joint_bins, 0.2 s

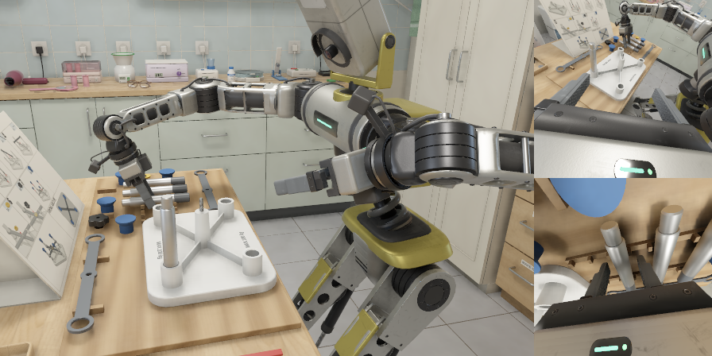R joints 89 39 -98 70 -76 100 33, 469 -262 37, -38 2 -92, -3 -100 0, 48. L joints 81 125 -66 130 -17 66 -68, 257 286 276, 37 -83 -41, -91 -41 0, 110. Torso joints 326. Base. Camera 507 854 507, -28 -89 -35, -96 30 2

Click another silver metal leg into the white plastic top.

126 127 128 127 127 126 127 112 128 128 128 128 128 128 128 255 128 128 128 128
